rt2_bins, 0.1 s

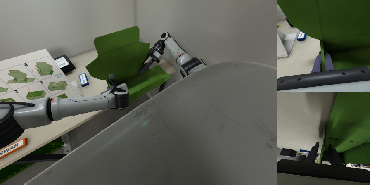R 524 -346 840, 5 77 -63, -100 6 0, 39. L 513 -104 835, 79 -5 -61, -6 -100 0, 9. Base. Head -37 57. Camera 126 -42 1312, 44 -33 -84, -60 -80 0

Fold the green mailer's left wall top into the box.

0 128 128 128 125 128 128 176 128 130 128 128 128 128 240 128 128 128 128 128
